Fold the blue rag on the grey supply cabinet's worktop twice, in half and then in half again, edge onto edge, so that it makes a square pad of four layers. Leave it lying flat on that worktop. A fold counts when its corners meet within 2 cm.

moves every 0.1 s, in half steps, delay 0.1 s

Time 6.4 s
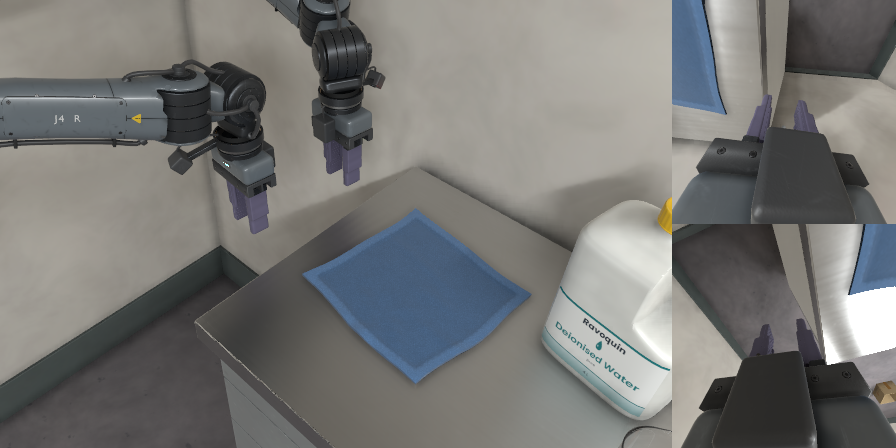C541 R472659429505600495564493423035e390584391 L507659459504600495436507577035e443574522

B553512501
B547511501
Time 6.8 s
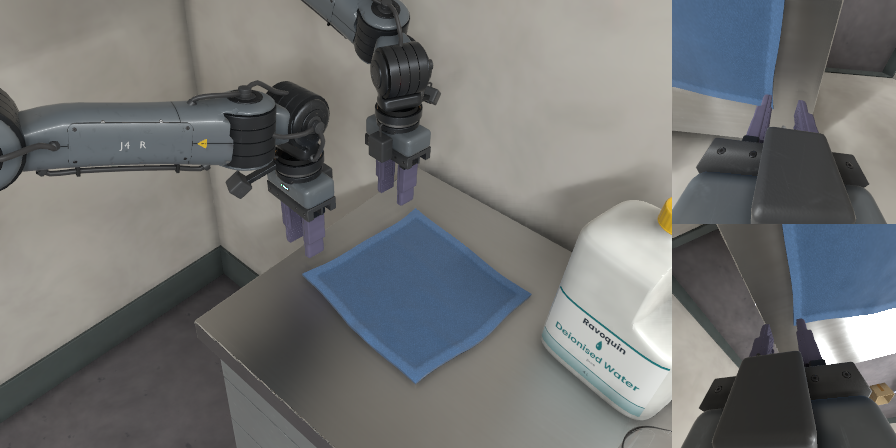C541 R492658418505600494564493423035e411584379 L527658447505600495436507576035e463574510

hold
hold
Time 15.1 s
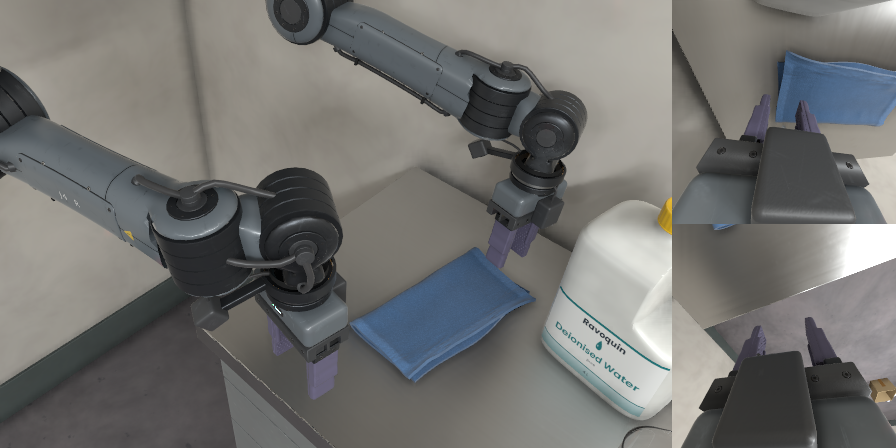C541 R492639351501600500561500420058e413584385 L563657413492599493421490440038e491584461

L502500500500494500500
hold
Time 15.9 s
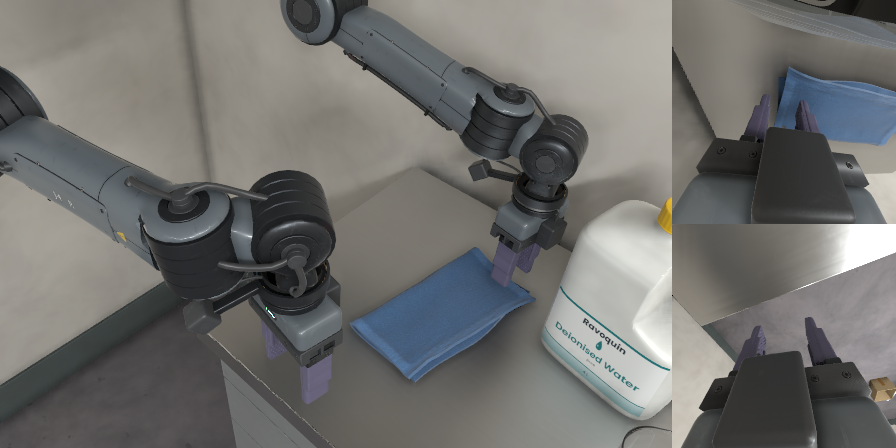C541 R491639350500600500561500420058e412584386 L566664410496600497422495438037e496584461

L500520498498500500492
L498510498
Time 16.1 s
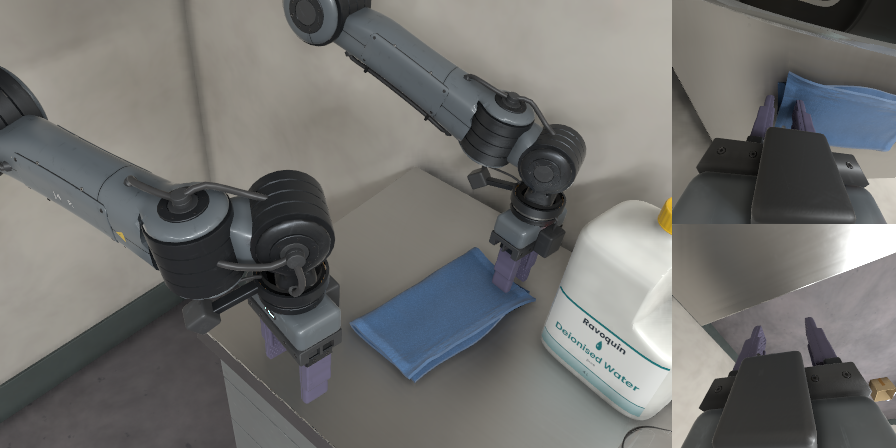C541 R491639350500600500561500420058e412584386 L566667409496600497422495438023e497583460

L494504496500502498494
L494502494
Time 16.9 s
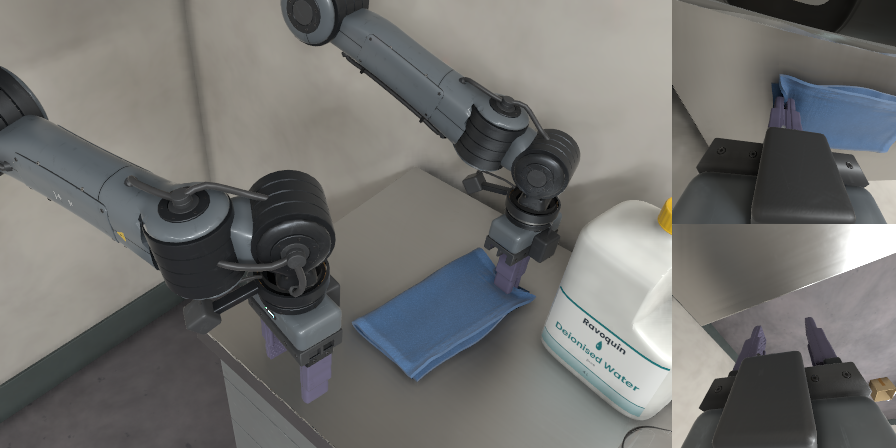C541 R491639350500600500561500420058e412584386 L564667408496600496421495439003e496584460

hold
hold
L494490502504500496500
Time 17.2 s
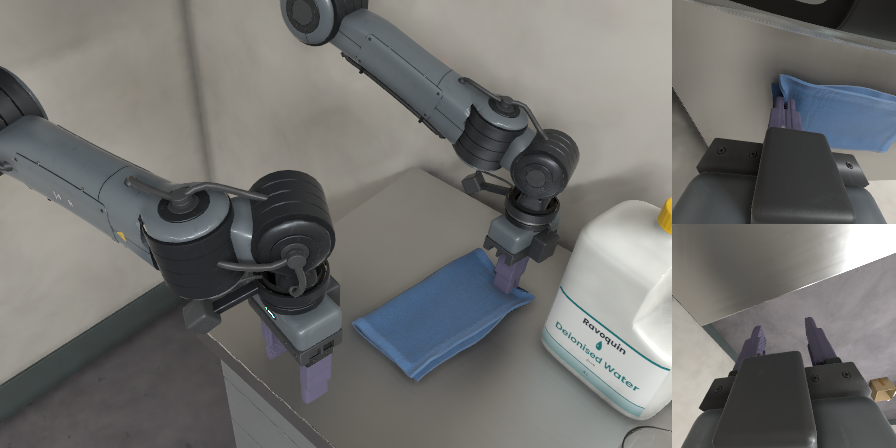C541 R491639350500600500561500420058e412584386 L564667408496600496421495439003e496584460

L490478505508500494500
L488480507506500494500
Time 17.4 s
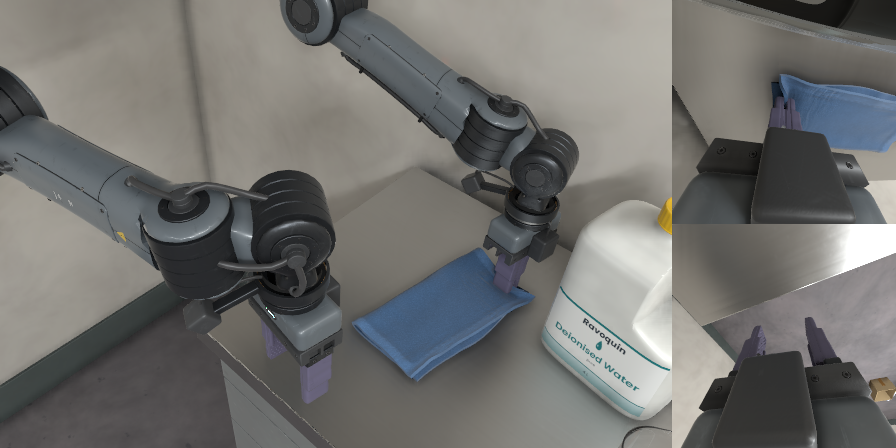C541 R491639350500600500561500420058e412584386 L563666408498600498421497438003e495584461

L490488507
L492502504
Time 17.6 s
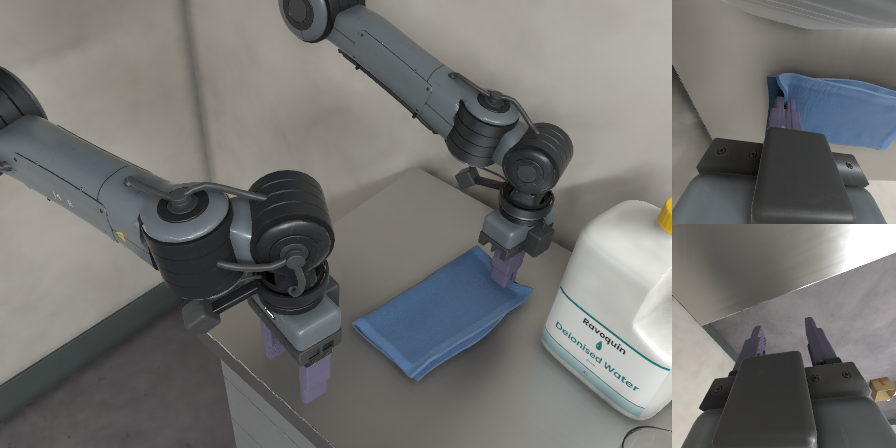C541 R491639350500600500561500420058e412584386 L562664409500600500421500438003e495584464

L496514502500500502531
L500514500
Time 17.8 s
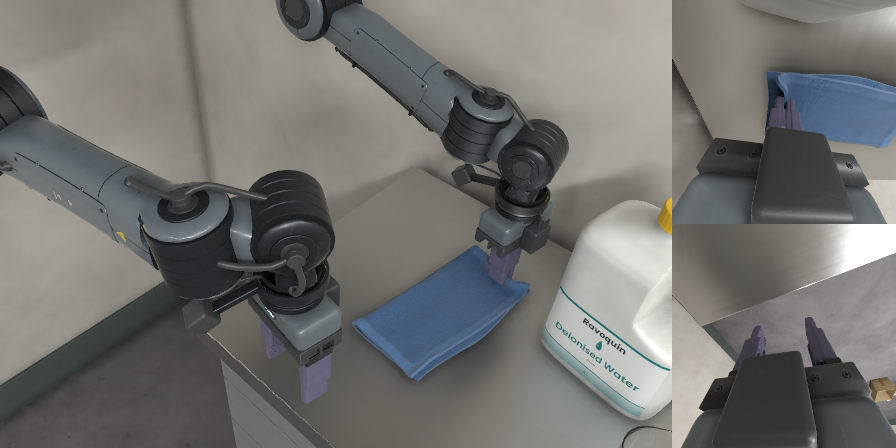C541 R491639350500600500561500420058e412584386 L561664409500600500421500438003e494584465

L502506500500500500540
L500500500500500498540
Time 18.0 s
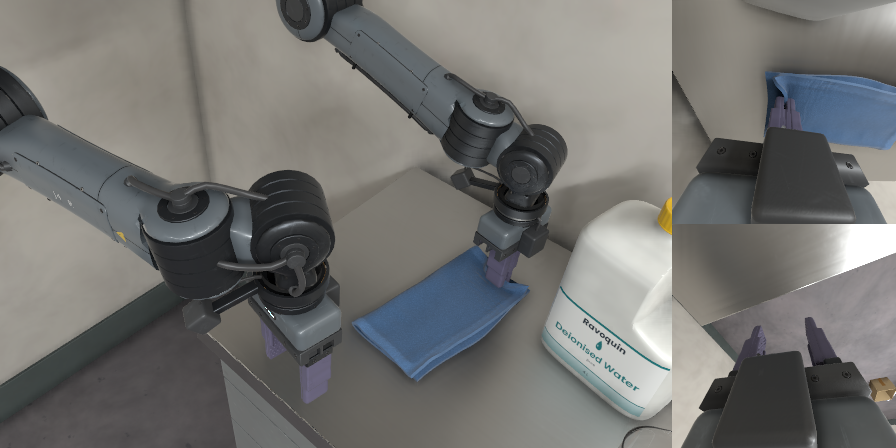C541 R491639350500600500561500420058e412584386 L561665409500600500421500438003e494584464

L498494500500500500540
L500484500500500500535
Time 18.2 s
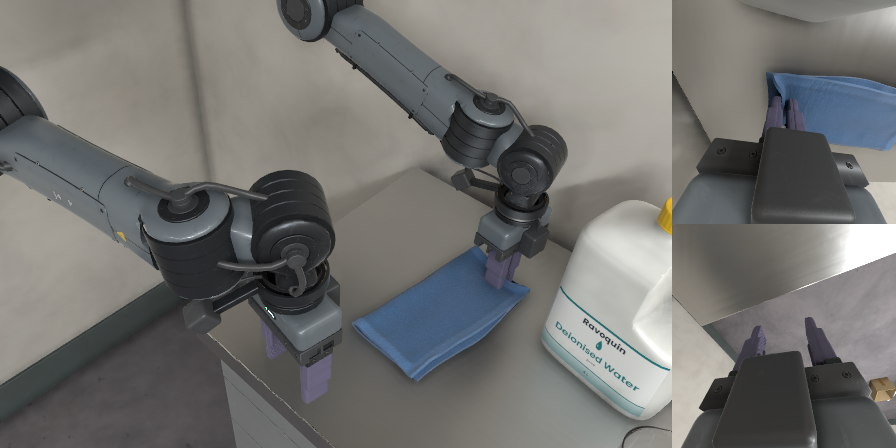C541 R491639350500600500561500420058e412584386 L561665409500600500421500438017e494584464

L502474500498500502506
L508468508492500508500
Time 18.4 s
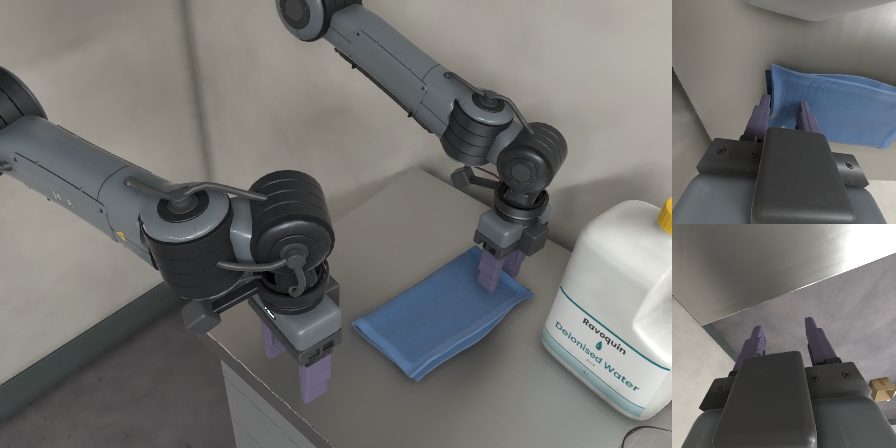C541 R491639350500600500561500420058e412584386 L561664409500600500421500438043e494584465

L513466515489500517500
L511478513491500513500
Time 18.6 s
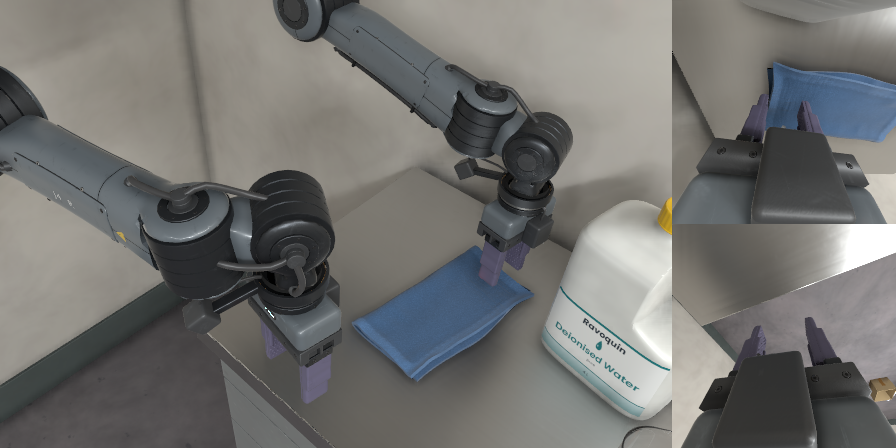C541 R491639350500600500561500420058e412584386 L562660410497600497421496438051e492584464

L504492504
hold
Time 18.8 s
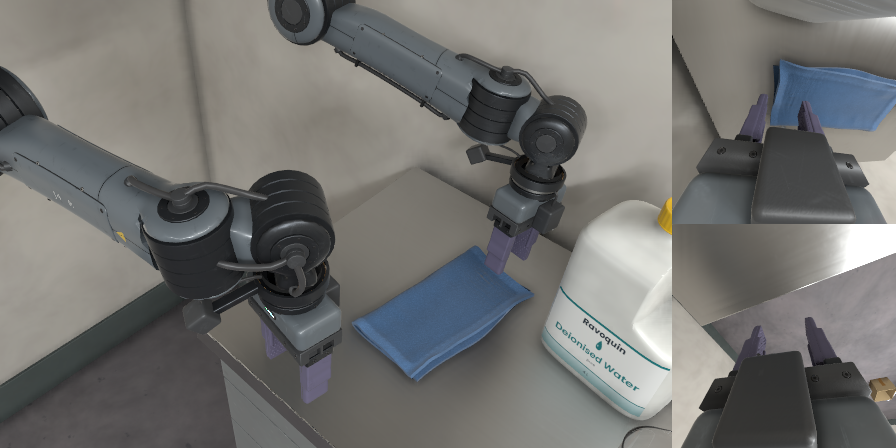C541 R491639350500600500561500420058e412584386 L563657411492599493422490439038e491584460

hold
hold
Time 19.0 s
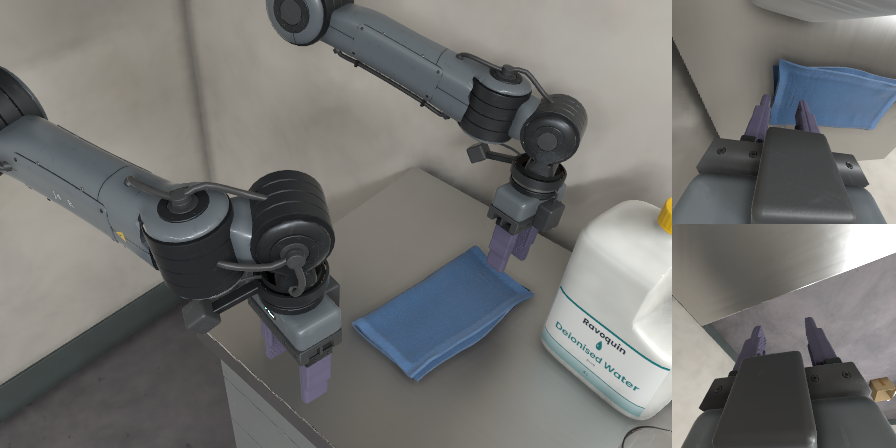C541 R491639350500600500561500420058e412584386 L563657411492599493422489439038e491584460

hold
hold
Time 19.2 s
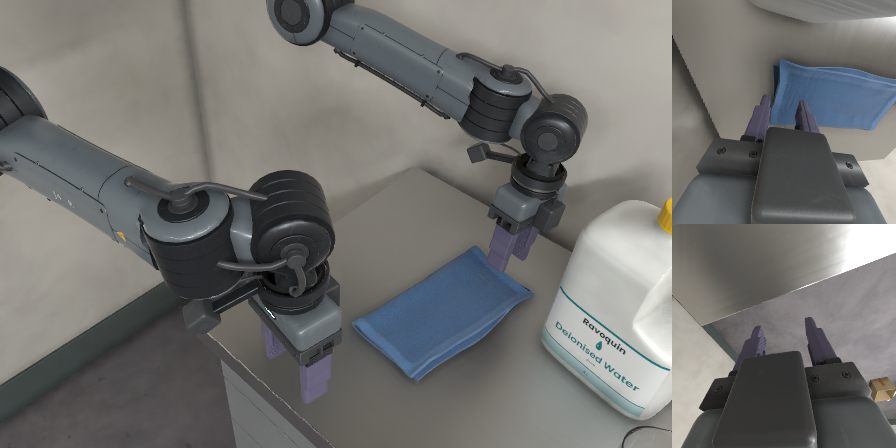C541 R491639350500600500561500420058e412584386 L563657411492599493422489439038e491584460

L504524498500492500500
L508544496500486500500
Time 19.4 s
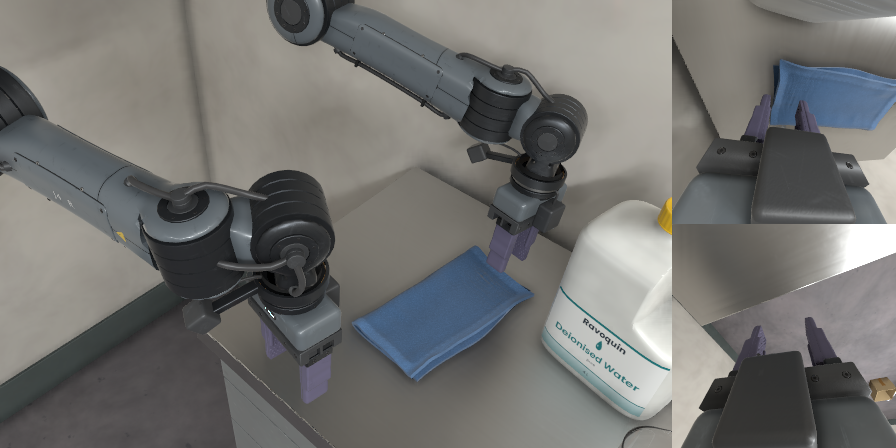C541 R491639350500600500561500420058e412584386 L563658411492599493422489438038e491584460

L502544498
L496532504
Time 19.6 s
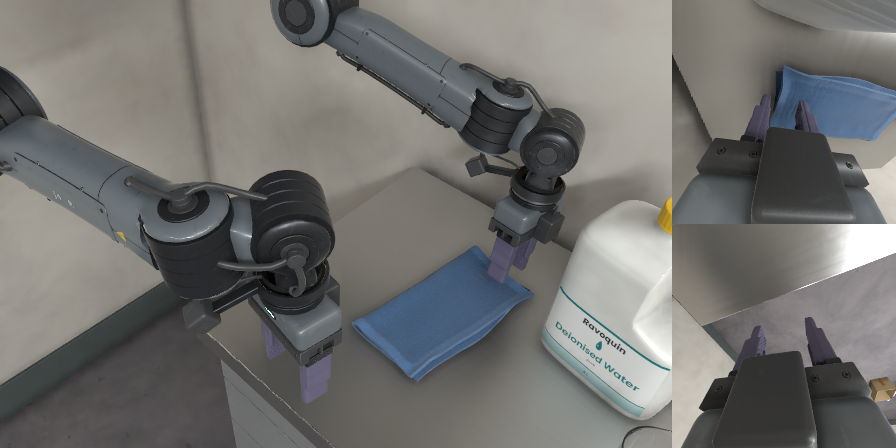C541 R491639350500600500561500420058e412584386 L564663411492599493426489434038e493584459

L496524506
L498518502500500500493
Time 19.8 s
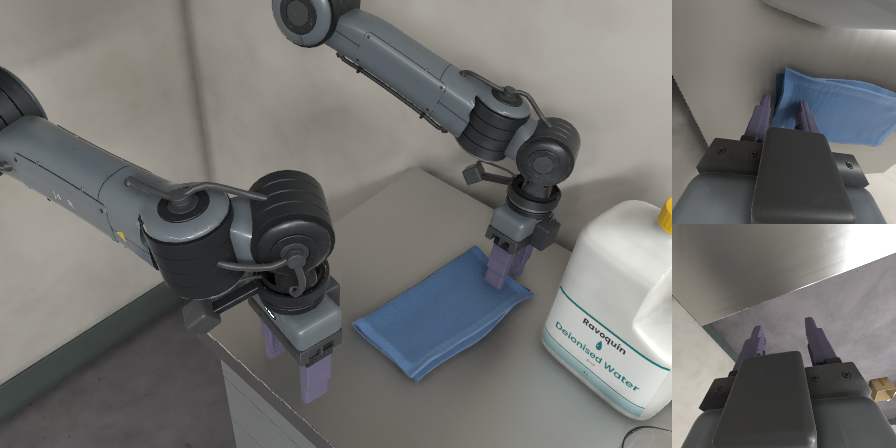C541 R491639350500600500561500420058e412584386 L563667412492599493426489434038e493584458

L498508496
L494504494500500500484
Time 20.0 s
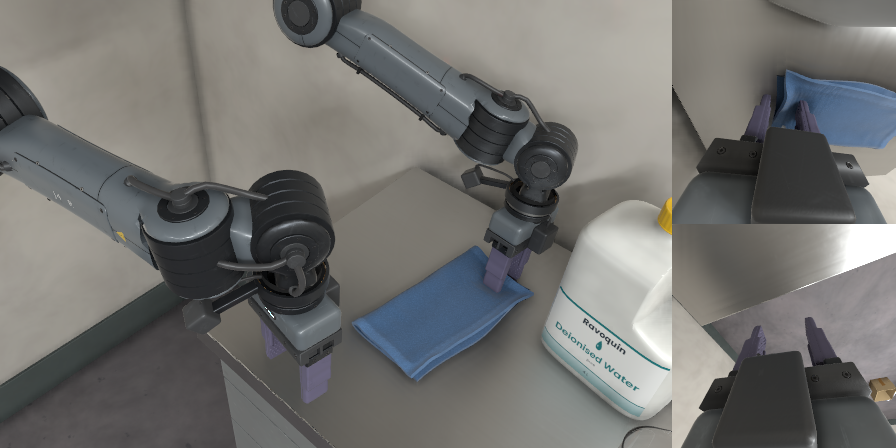C541 R491639350500600500561500420058e412584386 L563668411492599493426489434038e494583458

L490504493
L488504493500500500475
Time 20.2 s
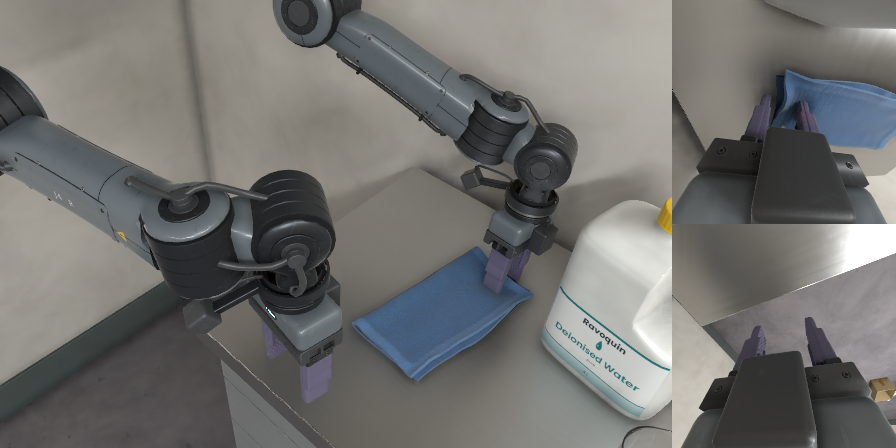C541 R491639350500600500561500420058e412584386 L563668411492599493426489434034e494583458

L490504497
L492506498502498500493
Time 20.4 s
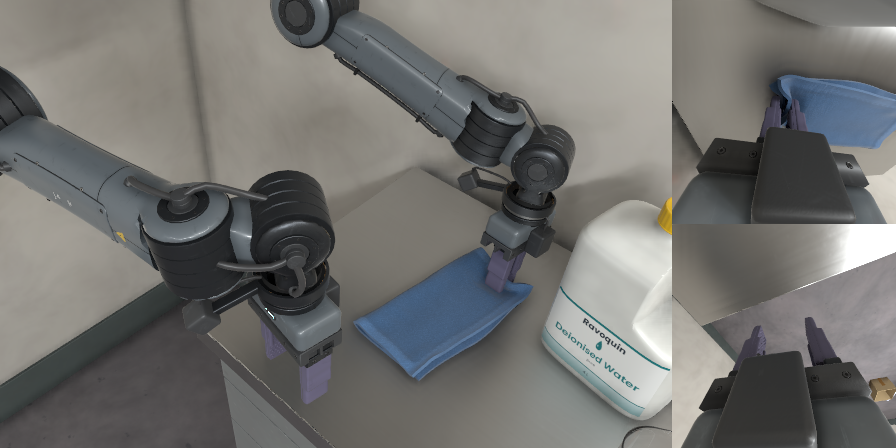C541 R491639350500600500561500420058e412584386 L562668410492599492426489434013e493583458

L492506496502500500493
L490502497
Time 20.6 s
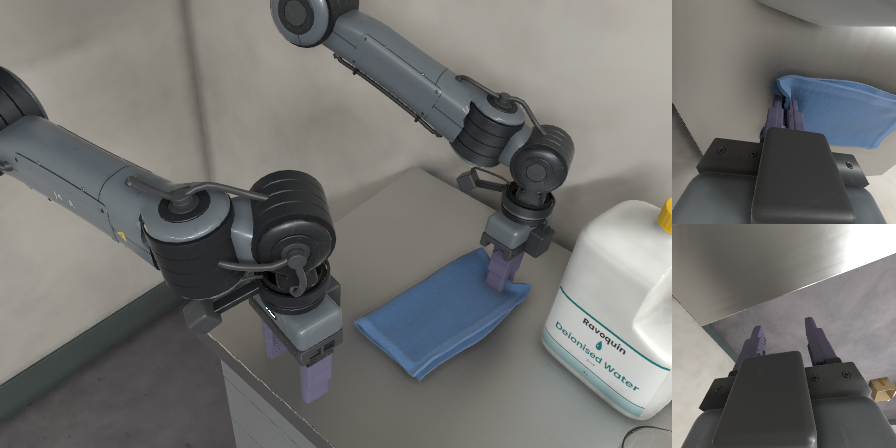C541 R491639350500600500561500420058e412584386 L562667409492599493426489433008e493583458

L486484493
L479464487502500498500
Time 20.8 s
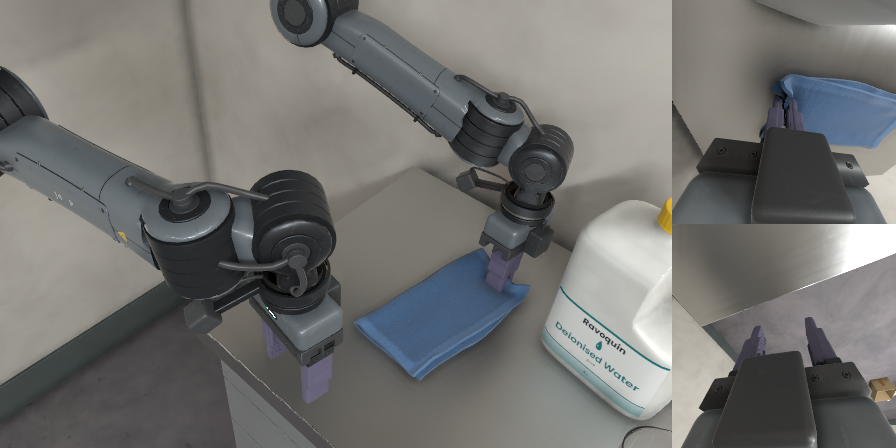C541 R491639350500600500561500420058e412584386 L561667409492599493426490434007e492584458

L473444479504502496500
L467434474504504496500
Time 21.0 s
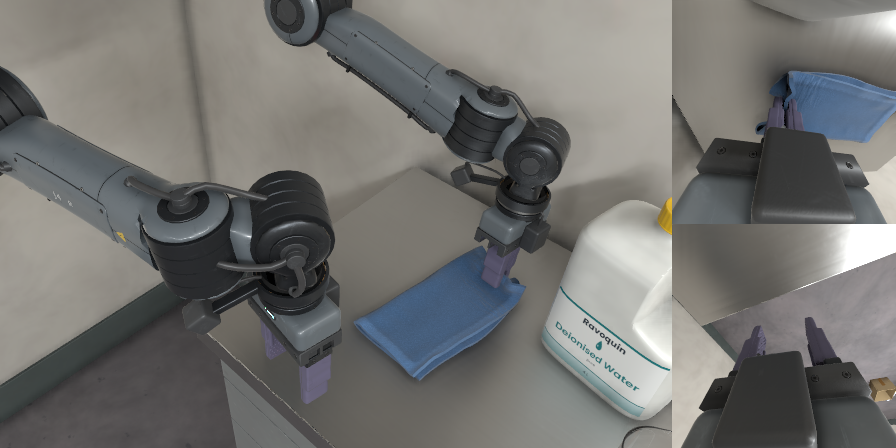C541 R491639350500600500560500420058e412584386 L558662407493600494426491434007e491584460

L458436466504504496500
L452444461506504494500
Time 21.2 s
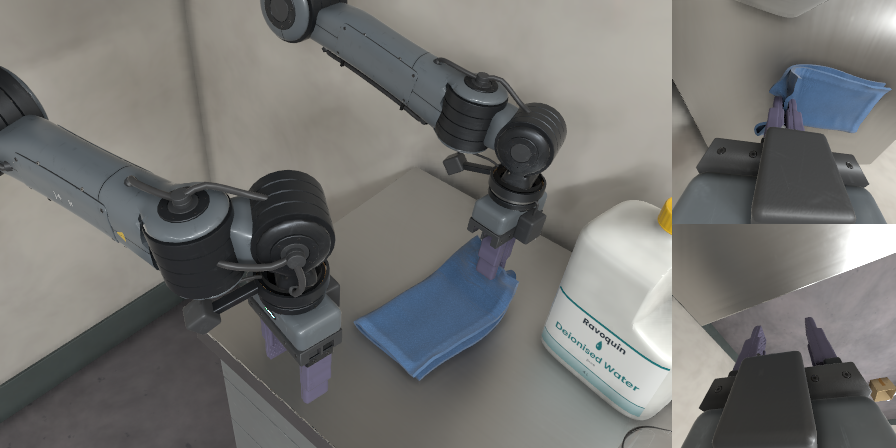C541 R491639350500600500561500420058e412584386 L554654404495600496424494435007e489584463

L450460461506504494500
L452476461506504494500
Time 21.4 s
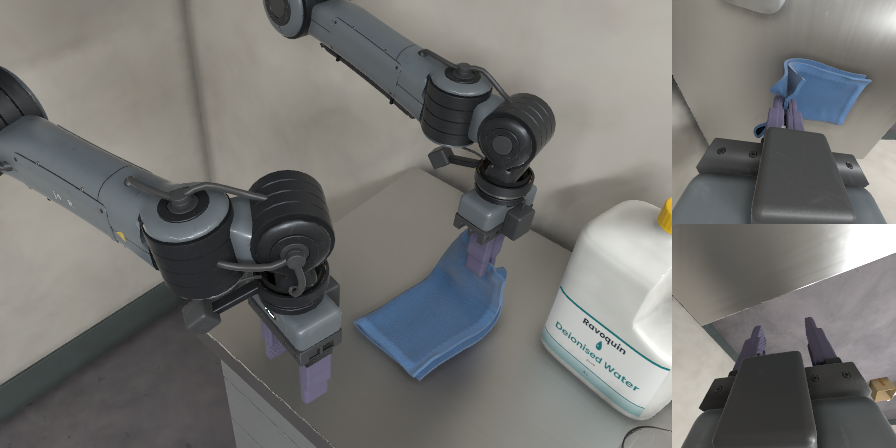C541 R491639350500600500561500420058e412584386 L549649400498600498423497436007e489585466

L462488468
L475496479500502500500
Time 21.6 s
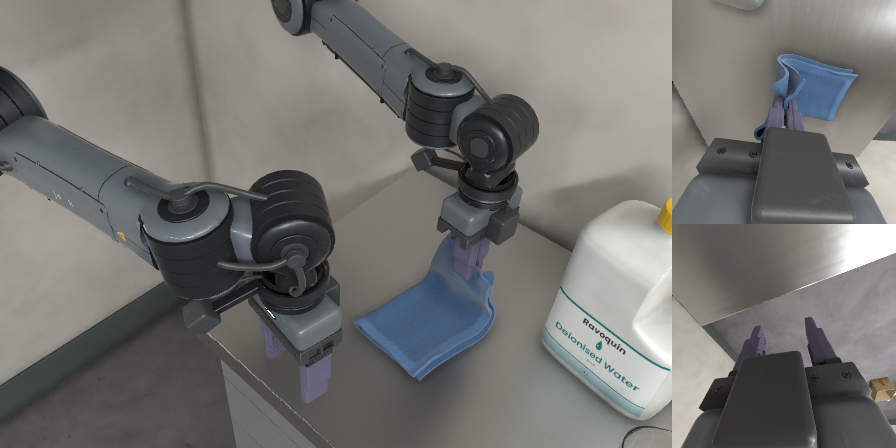C541 R491639350500600500561500420058e412584386 L544647395500600500422500437007e491585468

L487500491
hold
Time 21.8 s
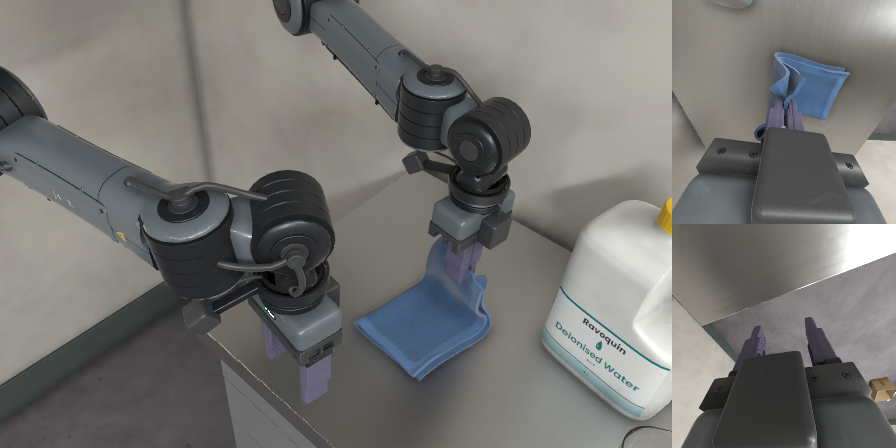C541 R491639350500600500561500420058e412584386 L542646394500600500422500437007e491585468

hold
hold
hold
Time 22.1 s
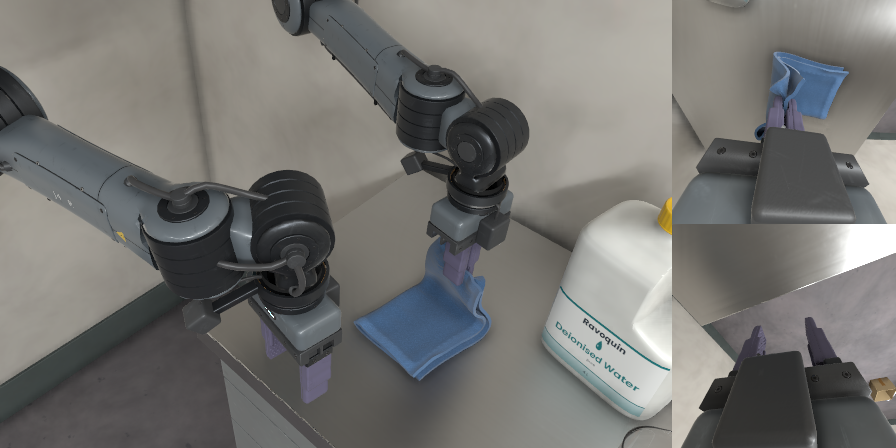C541 R491639350500600500561500420058e412584386 L541646394500600500422500437007e491585468

L481506483500502500500
L462516466500504500500
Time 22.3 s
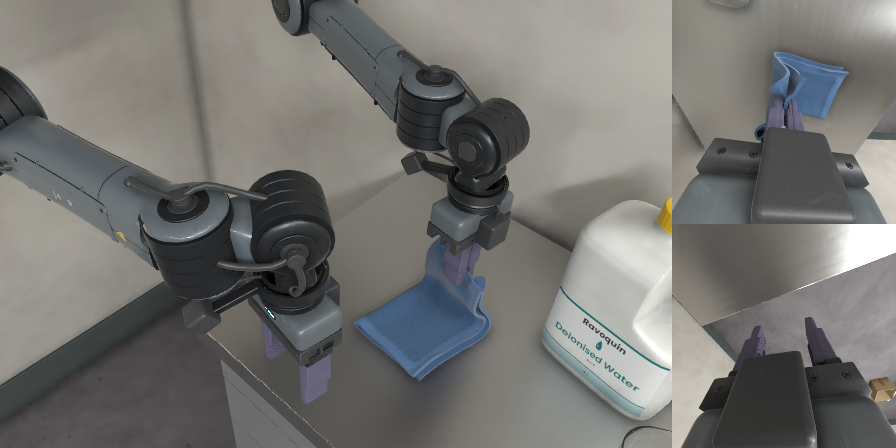C541 R491639350500600500561500420058e412584386 L541647393500600500422500437007e491585468

L454528460500504500500
L456540464500504500500
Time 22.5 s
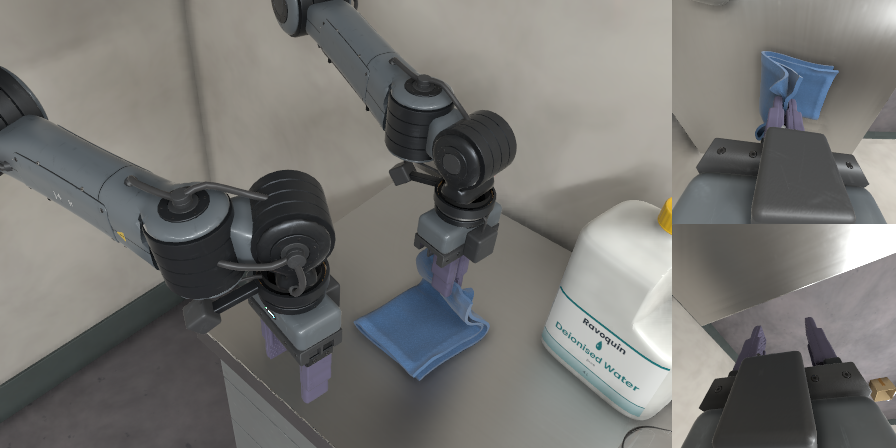C541 R491639350500600500561500420058e412584386 L536649389500600500421500439007e491585467

L462548470500504500500
L471548476
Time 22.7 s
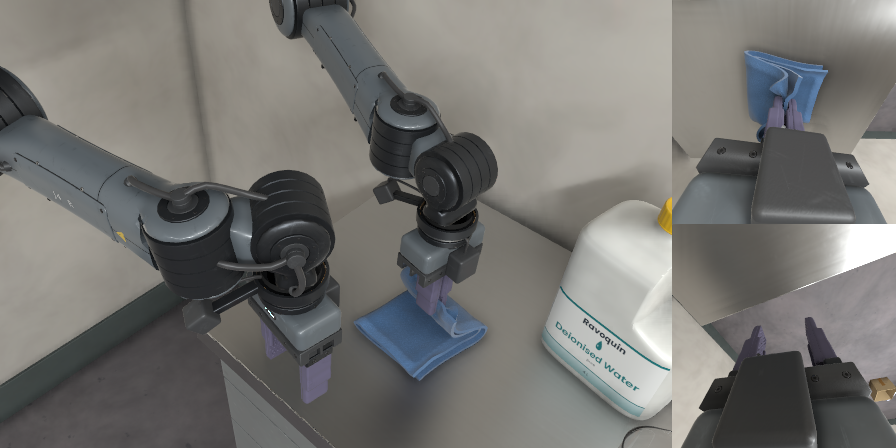C541 R491639350500600500561500420058e412584386 L531654385500600500420500440007e490584465

L481542483500502500500
L489534491500502500529
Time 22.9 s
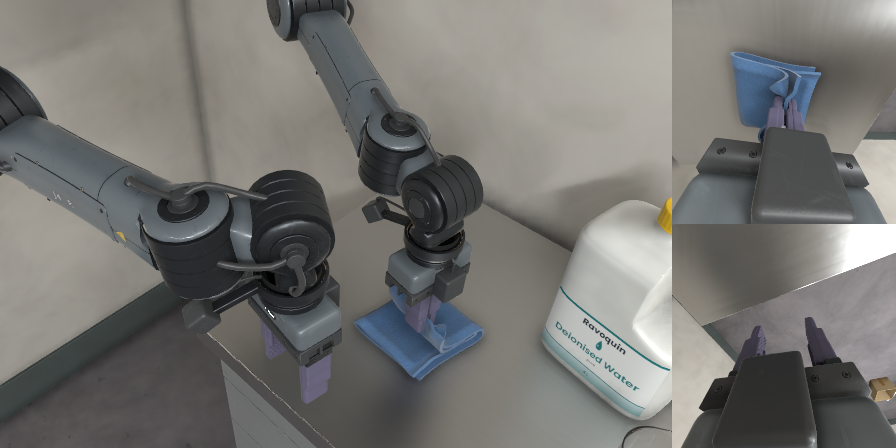C541 R491639350500600500561500420058e412584386 L529659383500600500420500440007e490584462

L496522498
L498510500500500500540
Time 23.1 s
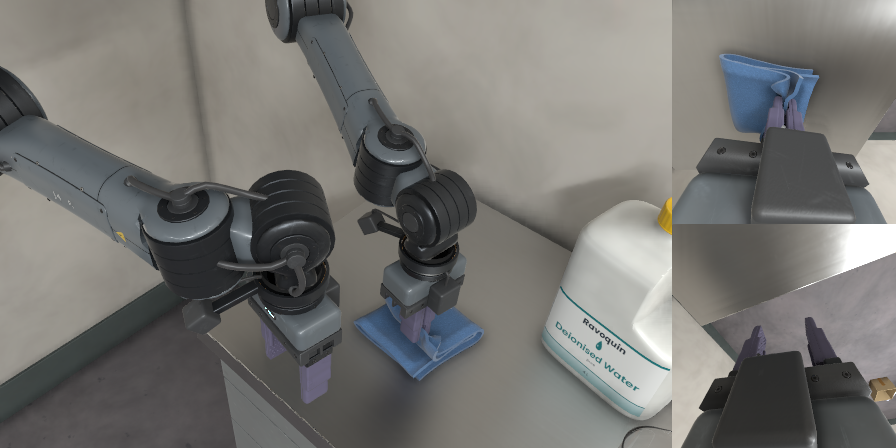C541 R491639350500600500561500420058e412584386 L528662382500600500420500441007e489584460

L500502500500500500540
L500494500500500500538
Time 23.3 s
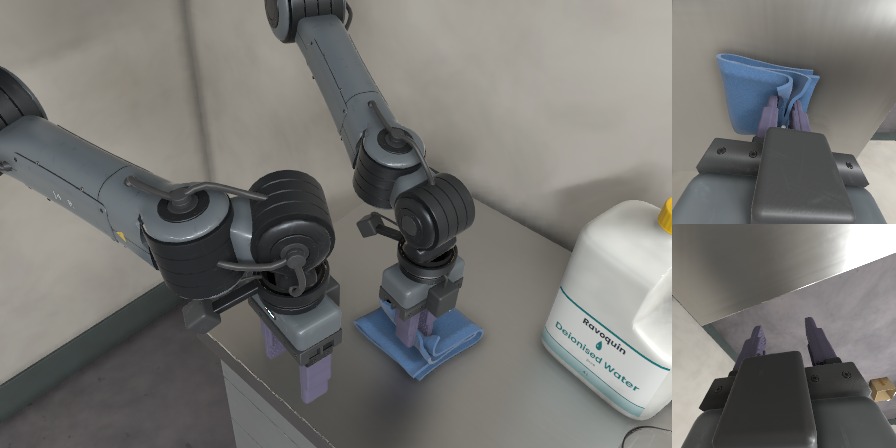C541 R491639350500600500561500420058e412584386 L528663382500600500420500441027e489584460

L500486500
L498480500
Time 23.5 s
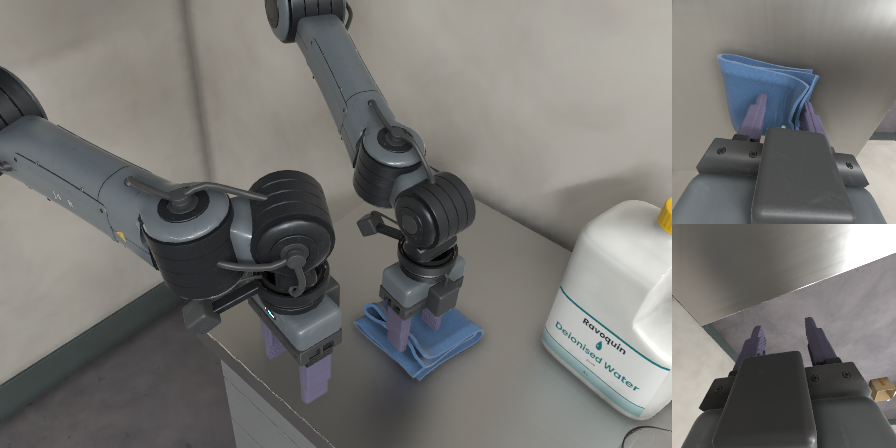C541 R491639350500600500561500420058e412584386 L528662382500600500420500441058e489584460

L496470504
L495466514
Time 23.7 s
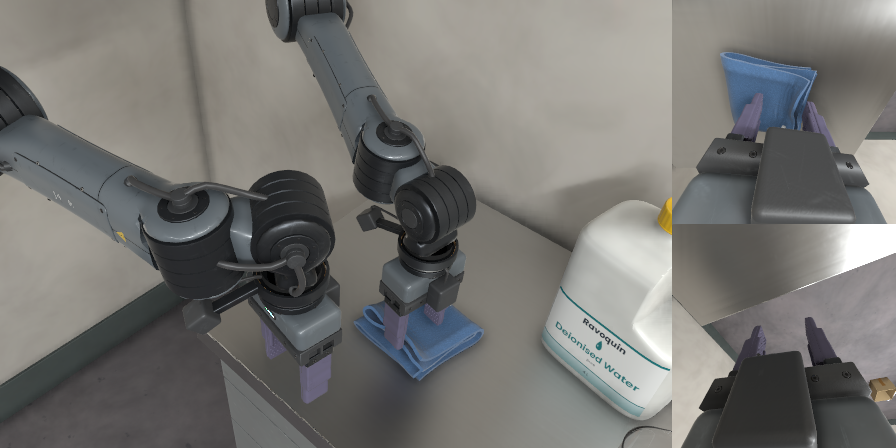C541 R491639350500600500561500420058e412584386 L527660382500600500419500441058e489584461

L486480535
L477498549
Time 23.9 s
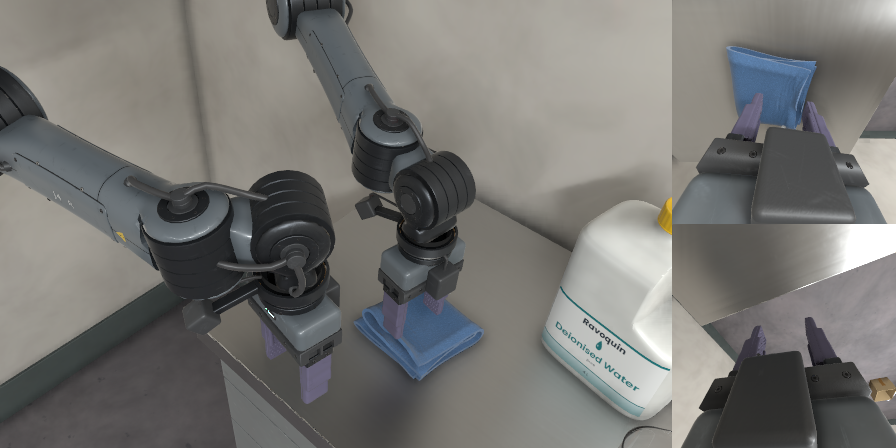C541 R491639350500600500561500420058e412584386 L527656384500600500420500441058e489584463

L475520549
L480536539
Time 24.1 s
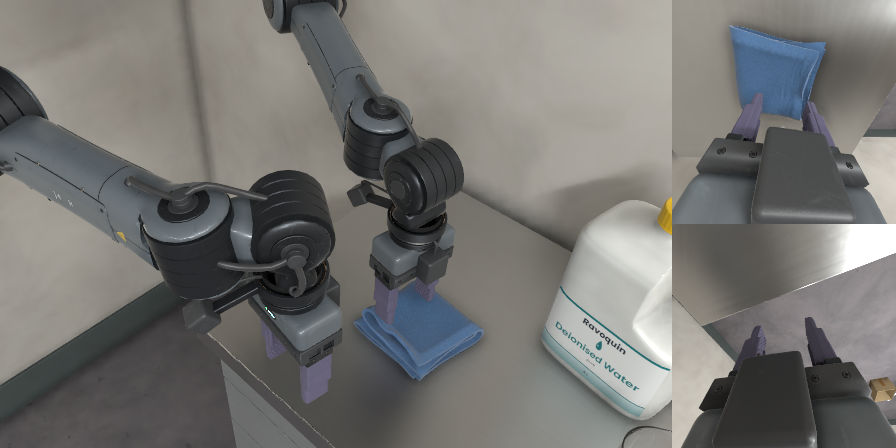C541 R491639350500600500561500420058e412584386 L524657390500600500420500441058e487585469

L489542521e478498505
L494534508
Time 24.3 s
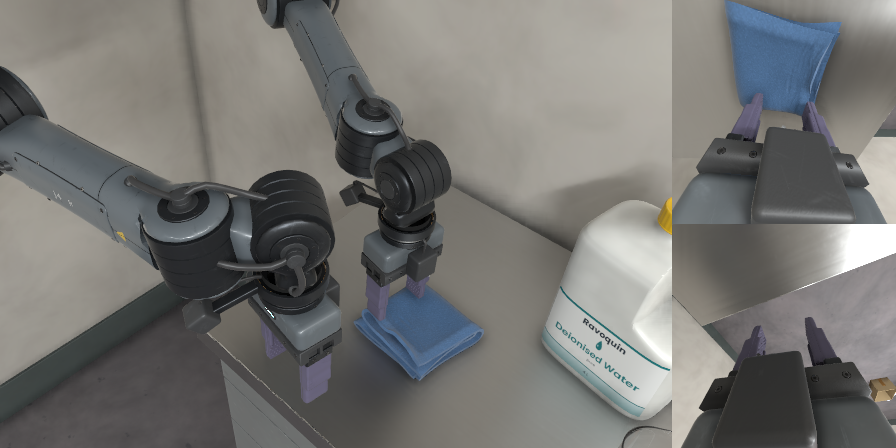C541 R491639350500600500561500420058e412584386 L522661394500600500420500441058e485585472

L498496502
L498456500
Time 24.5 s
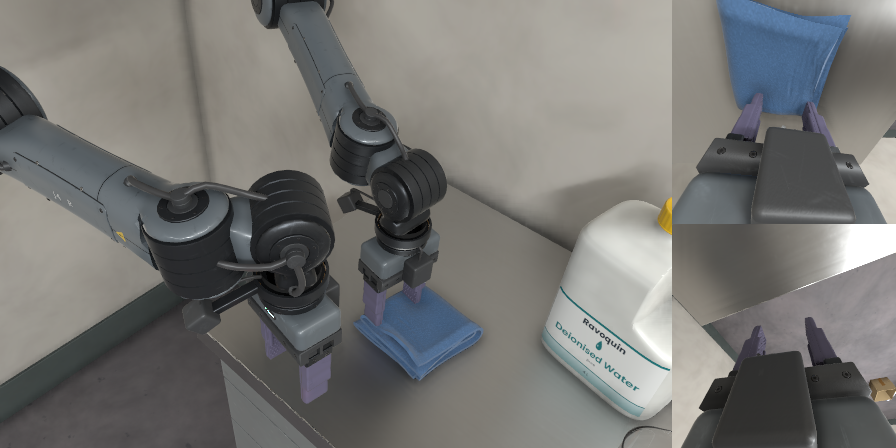C541 R491639350500600500561500420058e412584386 L521664394499600500420500441058e483584471

L494430500
L490420497
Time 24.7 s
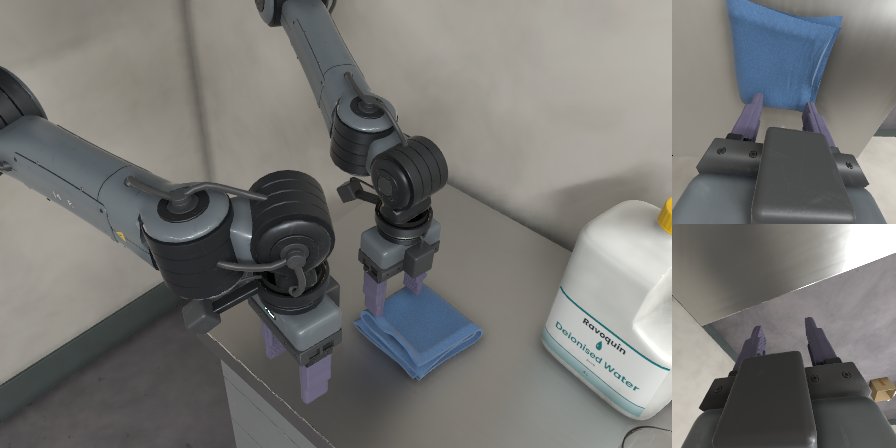C541 R491639350500600500561500420058e412584385 L521657394500600500420500441058e484584473

L486422497
L484430497500500500500
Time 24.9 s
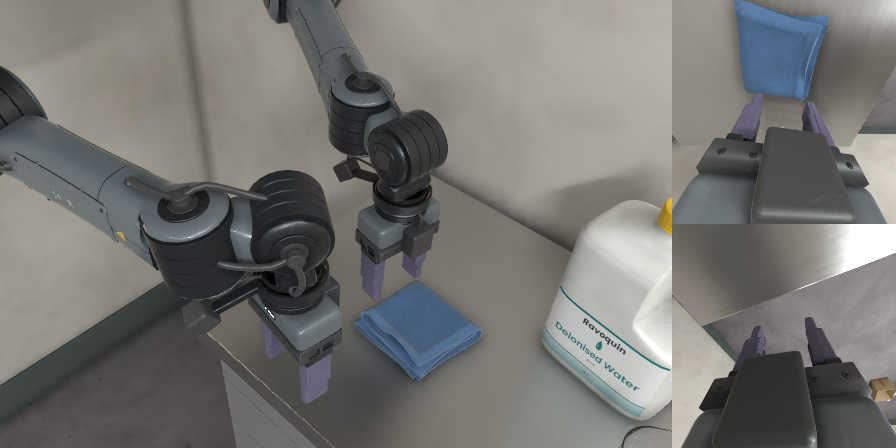C541 R491639350500600500561500420058e412584386 L520648394500600500420500441058e486584476

L486452497
L488472497
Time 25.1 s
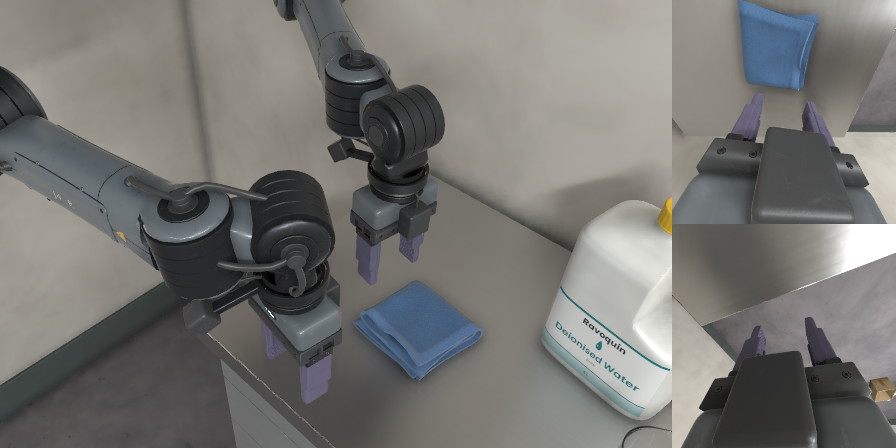C541 R491639350500600500561500420058e412584386 L518641394500600500419500441058e489584478

L494486498
hold
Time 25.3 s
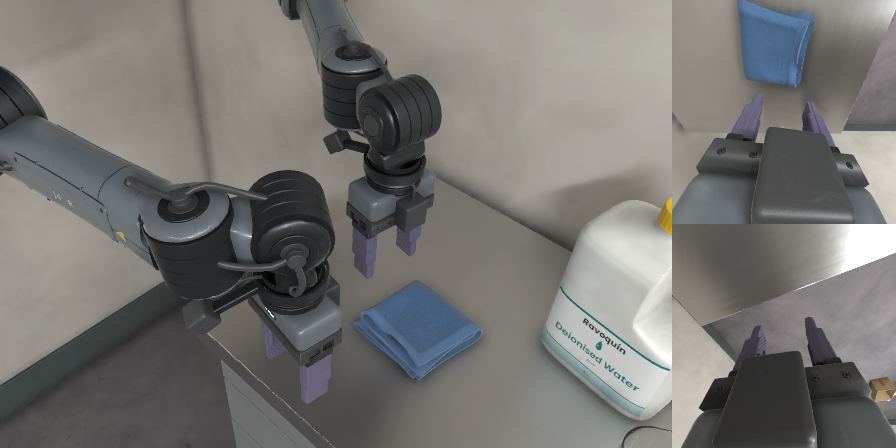C541 R491639350500600500561500420058e412584386 L517639393500600500420500441058e490584479

hold
hold
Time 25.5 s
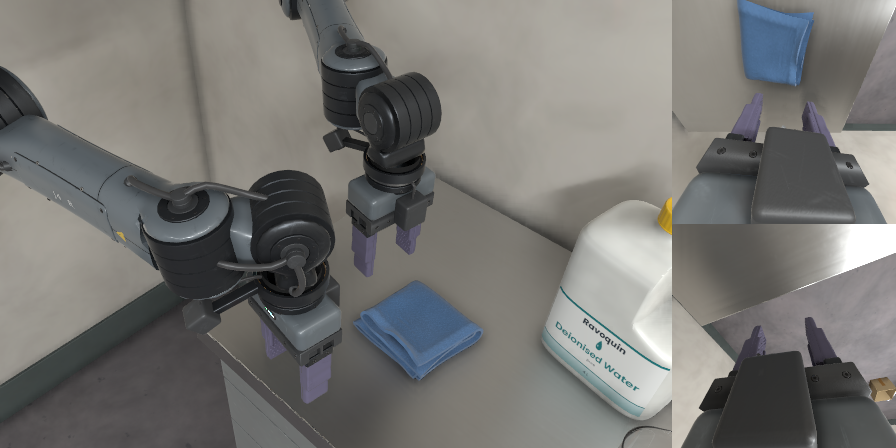C541 R491639350500600500561500420058e412584386 L517639393500600500420500441058e491584479

hold
hold
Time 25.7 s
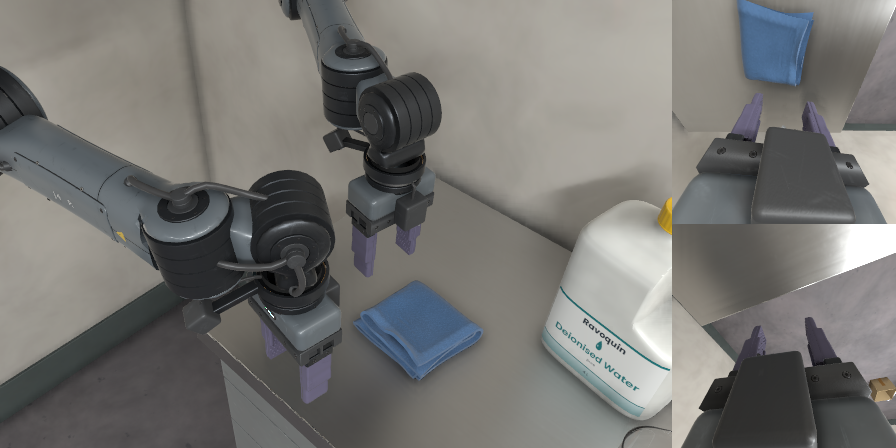C541 R491639350500600500561500420058e412584386 L517639393500600500420500441058e491584479

hold
hold
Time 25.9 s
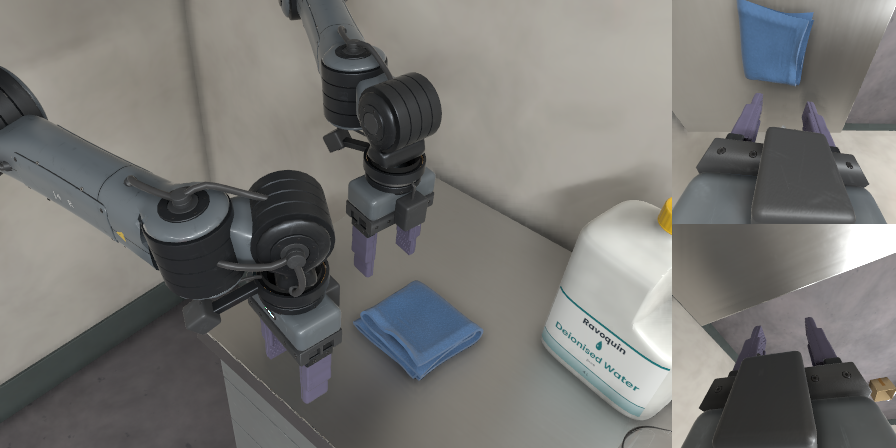C541 R491639350500600500561500420058e412584385 L517639393500600500420500441058e491584479

hold
hold
